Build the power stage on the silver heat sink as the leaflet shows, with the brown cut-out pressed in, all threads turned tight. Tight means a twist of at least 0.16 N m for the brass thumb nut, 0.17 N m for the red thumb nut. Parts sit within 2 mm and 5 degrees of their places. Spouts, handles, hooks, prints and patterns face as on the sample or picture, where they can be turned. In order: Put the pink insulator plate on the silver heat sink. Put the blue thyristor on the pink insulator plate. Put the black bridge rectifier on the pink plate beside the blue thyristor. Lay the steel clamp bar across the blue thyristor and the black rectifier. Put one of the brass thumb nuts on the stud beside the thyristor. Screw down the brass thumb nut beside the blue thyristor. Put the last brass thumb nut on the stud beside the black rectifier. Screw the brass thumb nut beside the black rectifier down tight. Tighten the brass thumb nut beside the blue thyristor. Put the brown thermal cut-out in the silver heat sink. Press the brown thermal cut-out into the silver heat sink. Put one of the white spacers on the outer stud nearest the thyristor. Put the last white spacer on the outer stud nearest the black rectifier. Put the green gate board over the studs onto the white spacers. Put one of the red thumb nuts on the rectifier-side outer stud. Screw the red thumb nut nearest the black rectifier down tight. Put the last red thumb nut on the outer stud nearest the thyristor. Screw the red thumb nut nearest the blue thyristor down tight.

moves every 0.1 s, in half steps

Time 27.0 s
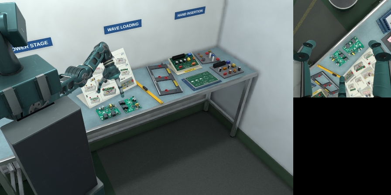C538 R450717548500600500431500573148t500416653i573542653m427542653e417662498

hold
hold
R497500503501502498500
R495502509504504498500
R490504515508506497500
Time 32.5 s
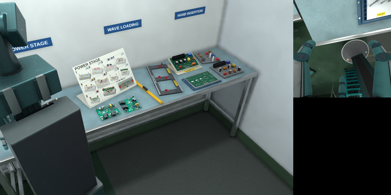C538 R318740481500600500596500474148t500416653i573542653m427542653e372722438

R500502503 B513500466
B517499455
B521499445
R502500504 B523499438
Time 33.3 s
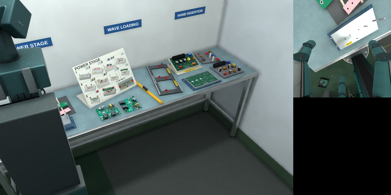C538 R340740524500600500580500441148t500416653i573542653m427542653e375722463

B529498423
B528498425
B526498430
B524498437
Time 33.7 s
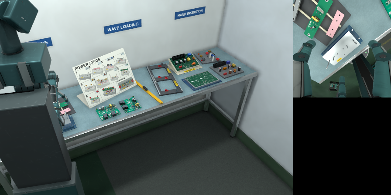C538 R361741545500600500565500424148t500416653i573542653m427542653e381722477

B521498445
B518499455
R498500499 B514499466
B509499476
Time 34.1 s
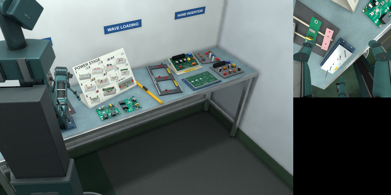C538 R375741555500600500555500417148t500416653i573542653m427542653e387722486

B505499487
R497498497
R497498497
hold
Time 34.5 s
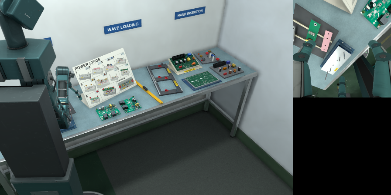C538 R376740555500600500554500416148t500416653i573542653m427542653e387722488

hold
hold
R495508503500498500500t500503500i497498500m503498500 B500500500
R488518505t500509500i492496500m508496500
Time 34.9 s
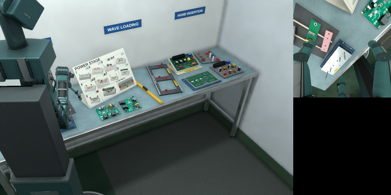C538 R375742556500600500555500416147t500418653i570541653m430541653e387722487

R477536512500494500500t500512500i490494500m510494500
R466552518500492500500t500510500i491495500m509495500
R454568524500488500500t500507500i491495500m509495500
R447578528500488500500t500505500i491495500m509495500
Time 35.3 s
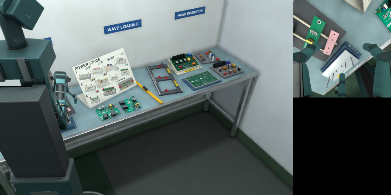C538 R367754560500600499561499420119t500431653i558534653m442534653e386722486

R451574527502490501500t500505500i491495500m509495500
R459560520502490501500t500506500i491495500m509495500
R471540515t500507500i490494500m510495500
R484524510502496501500t500508500i490494500m510494500
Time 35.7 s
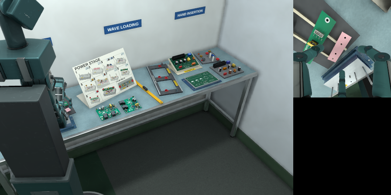C538 R359765564500600499565499424096t500439653i547527653m453527653e383722488

R493510505t500508500i490494500m510494500
Rt500508500i490494500m510494500
R500500500t500508500i496497500m504497500
Rt500509500i495497500m505497500
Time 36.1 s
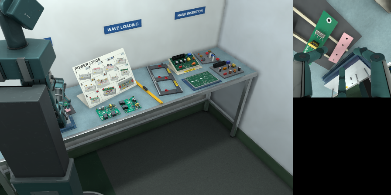C538 R358766564500600500566500424076t500448653i537522653m463522653e383721488

Rt500511500
Rt500503499i494496498m506496498
Rt500513497i481489494m519489494
Rt500504500i501500500m499500500
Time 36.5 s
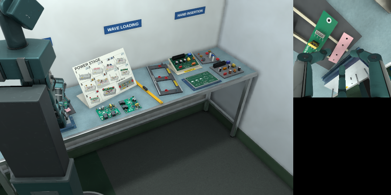C538 R358766564500600500566500424048t500462651i525514650m475514650e383722488

Rt500509499i495497499m506497499
R500502500t500498501i509505502m491505502
R500506500
R500510500
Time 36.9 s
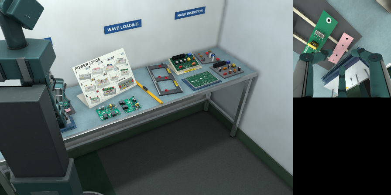C538 R358767564500600500566500424059t500462652i532519652m468519652e383722488

R500516500m497502501
R500522500
R500526500
R500528500500502500500
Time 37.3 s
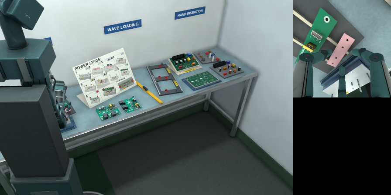C538 R358772565500600500565500424062t500461652i534519652m466520653e383722487

R500528500
R500524500
R500518500
R500512500
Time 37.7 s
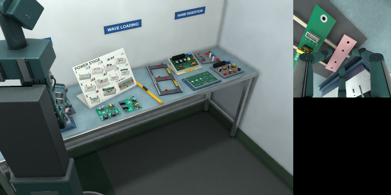C538 R358777565500600500565500424062t500461652i534519652m466520653e383722487

R500508500
hold
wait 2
Rt500505500i497498500m505497500
hold
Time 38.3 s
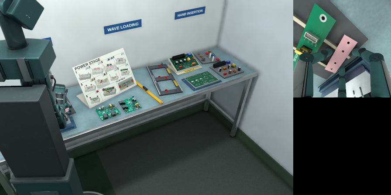C538 R358777565500600500565500424060t500462652i533519652m467519653e383722487

Rt500505500i497498501m505497500
Rt500504500i497498501m505497500
Rt500504500i496498500
Rt500501499i498499499m502499499
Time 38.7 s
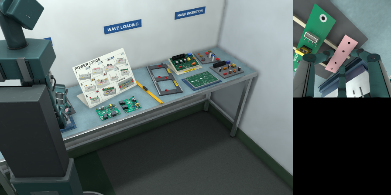C538 R358777565500600500565500424050t500467653i530517653m472516653e383722487

Rt500504499i495497498m506497498
Rt500506498i494496498m507496497
R500498500
R500492500t500507498
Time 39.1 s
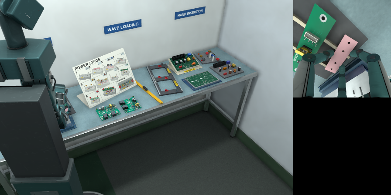C538 R358777565500600500565500424047t500467652i528516652m473515652e383722487

R500486500
R500480500i496497499
R500480500
R500484500
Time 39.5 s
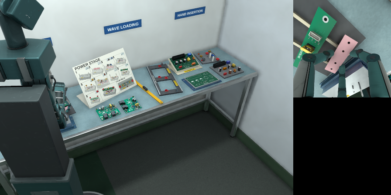C538 R358773565500600500565500424047t500467652i528516652m473515652e383722487

R500490500i496496499m504496499
Ri496496499m504496499
Ri496496499m504496499
Ri497496499m504495499
Ri497496498m504495498
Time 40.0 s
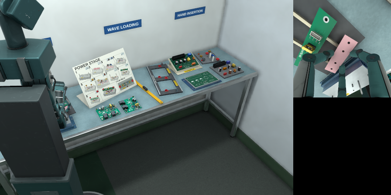C538 R358772565500600500565500424047t500467652i527516652m473515652e383722487

R496498499500498500500i497496498m504495498
R488496495i497496498m504495498
R474492491500494500500i497496499m504495498
R458488485500490500500i497496499m504495498
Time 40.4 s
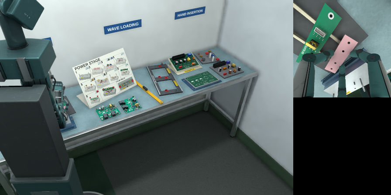C538 R354771563500600500567500426047t500467652i528516652m474515652e383722487

R439482479500486500500i497496499m503495498
R423478476500482500500i497496499m503495499
R414474474500480500500i497496499m503495499
R414474471500480500500i497496499m503495499
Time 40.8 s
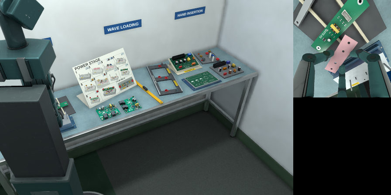C538 R338766558500600500577500436048t500467652i528516652m473515652e378721487

R412474470500480500500i497496499m503495499
R411474472499482502500i498496499m503495498
R411474472499482502500i498496499m503494498
R413476473500482503500i498495499m503494498
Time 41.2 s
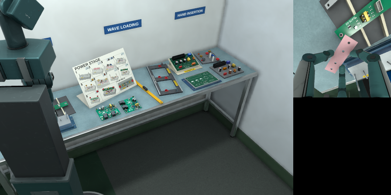C538 R319761552500600500585500447047t500467652i528516652m473515652e371719489

R413476473502482501500i498495499m503495499
R412474470500484500500i498495499m503495499
R412474470499484502500i498495499m503495499
R411474472499484502500i498495499m503495499
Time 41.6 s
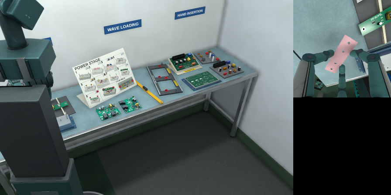C538 R300756545500600500591500458048t500467652i528516652m473516652e361716492

R413474473500486500500i498495499m503495499
R414474471500488500500i498495499m503494499
R420476474499490502500i498495499m503494498
R433480477499490502500i498495499m503494498
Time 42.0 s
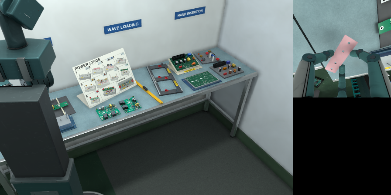C538 R283751540501600500594499466048t500467652i528516652m473516652e350709494

R450484484502492501500i498495499m503494498
R468488491502496501500i498495499m503495499
R484494494i498495499m503495499
Ri498495499m503495499
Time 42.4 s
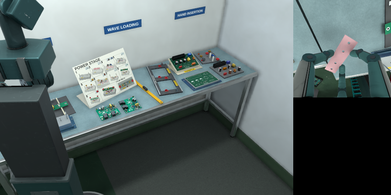C538 R275749537500600500595500469048t500467652i528516652m473516652e344706494

Ri498495499m503495499
Ri498495499m503494499
Ri498495499m503494498
Ri498495499m503494498 B499500497
Ri498495499m503494498 B494500490
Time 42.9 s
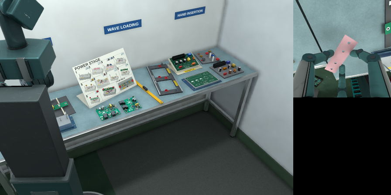C538 R276749538500600500595500469047t500467652i528516652m473515652e344706494

Ri498495499m503495499 B488500478
R501498498i498495499m503495499 B481501466
Ri498495499m503495499 B476501455
Ri498495500m503494499 B471501447
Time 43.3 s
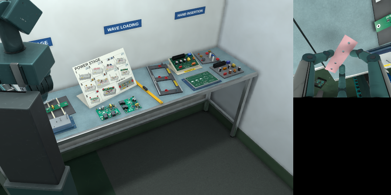C538 R287749541500600500591500458048t500467652i528516652m473516652e349706491

R501498498i498495499m503494498 B466502439
Ri498495499m503494498 B462502430
Ri498495499m503495499 B459503426
R501498498i498495499m503495499 B458503423
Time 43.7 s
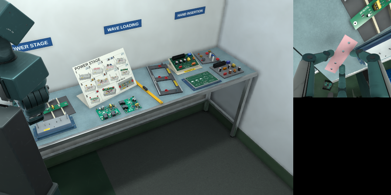C538 R308749544500600500580500440048t500467652i528516652m473516652e358706482

Ri498495499m503495499 B457503421
Ri498495499m503494499 B456503421
Ri498495499m503494499 B457503423
Ri498495499m503494498 B459503426
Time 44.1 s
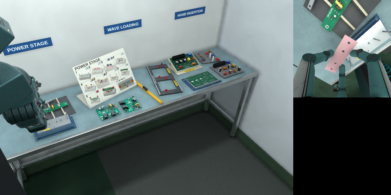C538 R330748542500600500566500425048t500467652i528516652m473516652e367706469

Ri498495499m503494498 B462503431
Ri498495499m503495498 B465503438
R499502502i498495499m503495499 B470502447
Ri498495499m503495499 B475502457
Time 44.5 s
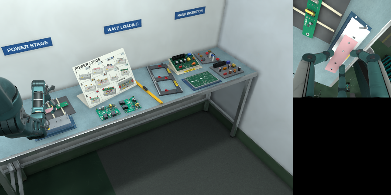C538 R350748535500600500549500413048t500467652i528516652m473515652e371706458

Ri498495499m503495499 B480501466
R500500503i498495499m503495499 B486501476
R499500502i498495499m503495498 B493501488
R499500502i498495499m503494498
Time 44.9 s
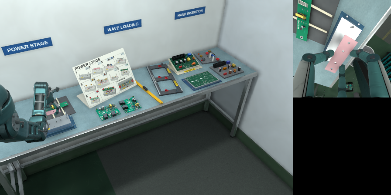C538 R355748532500600500544500410048t500467652i528516652m473515652e372706453

Ri498495499m503494498
Ri498495499m503495499
Ri498495499m503495499
Ri498495499m503495499
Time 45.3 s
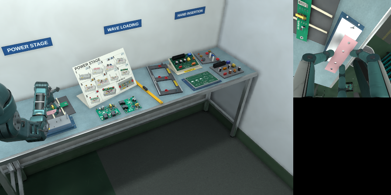C538 R355749533500600500544500410048t500467652i528516652m473516652e372706453

Ri498495499m503495499
Ri498495499m503495499
Ri498495499m503495499
Ri498495499m503494498
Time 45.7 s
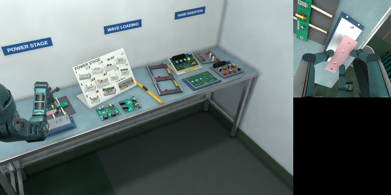C538 R355749532500600500544500410048t500467652i528516652m473516652e372706453

Ri498495499m503494498
R500504500i498495499m503495498 B500500500
R498512499i498495499m503495499
R498526499i498495499m503495499
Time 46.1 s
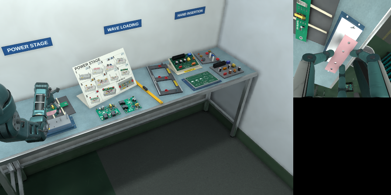C538 R355750532500600500544500410048t500467652i528516652m473516652e372706453

R498540499500498500500i498495499m503495499
R499542502i498495499m503495499
R499532502i498495499m503495499
R498518499i498495499m503495499
